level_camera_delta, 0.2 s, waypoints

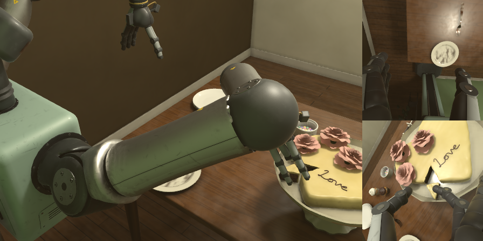R 273 622 774, 60 75 27, 0 34 -94, 39, tips 0 -30 145, 23 102 129, 0 28 146, -23 102 129. L -147 496 1165, 0 100 0, 77 0 -64, 126, tips 0 76 145, 23 -74 147, 0 -74 147, -23 -74 147. Camera 891, -2 56 83, 100 4 0

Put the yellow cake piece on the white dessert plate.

R501510499483498507501t500500500m500500500 L500500500500500500500
